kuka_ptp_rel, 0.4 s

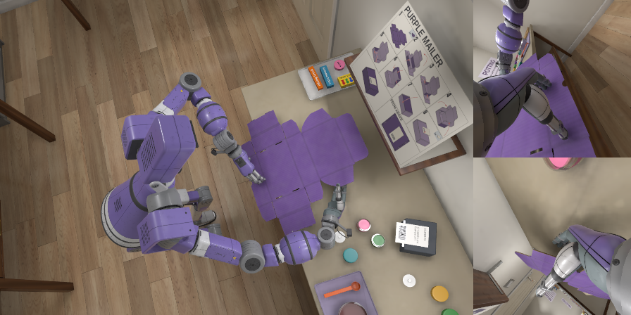R joints 82 30 -32 47 117 -56 83, 726 -173 101, 40 84 37, 37 22 -90, 96, tips 15 -12 123, 21 106 124, 4 106 126, -13 107 122. L joints 92 52 -88 131 38 -46 -3, 416 37 -8, 41 1 -91, -9 100 -3, 96, tips 15 12 123, 21 -105 124, 4 -106 125, -13 -107 122. Torso joints 334. Base. Camera 435 -516 1599, -4 37 -93, 95 -28 -15

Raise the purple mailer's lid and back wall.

R: PTP_REL {A1 -0.03, A2 0.12, A3 -0.02, A4 0.30, A5 -0.02, A6 0.08, A7 0.19}
L: PTP_REL {A1 9.22, A2 -2.40, A3 0.86, A4 -5.39, A5 17.45, A6 -0.14, A7 -6.84}
